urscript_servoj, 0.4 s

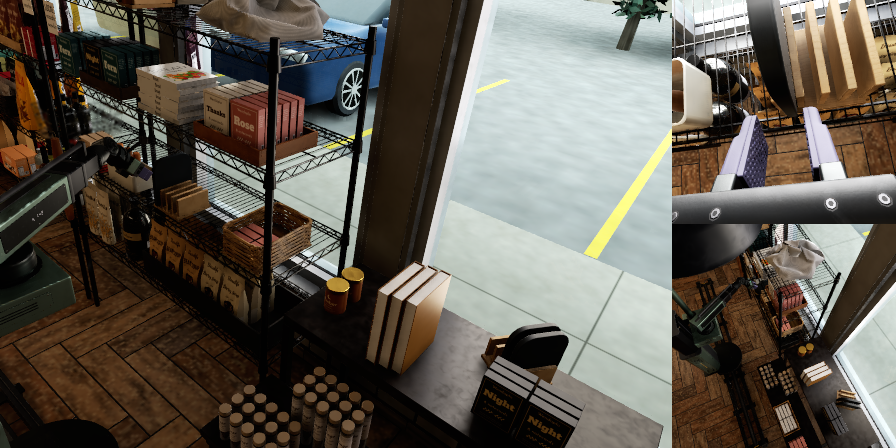R joints -34 70 70 -29 -54 -137, 626 302 165, 71 0 -71, 0 -100 0, 34. Torso joints 699. Base. Camera -254 -1222 1007, 70 50 -51, 63 -77 10
servoj([-0.5921, 0.070, 0.070, -0.5054, -0.9399, -2.3850])
rq_move(163)
set_torso([0.699])
set_base([0.000, 0.000, 0.0000])

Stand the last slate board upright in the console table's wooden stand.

servoj([-0.5569, 0.085, 0.085, -0.4819, -0.9233, -2.4240])
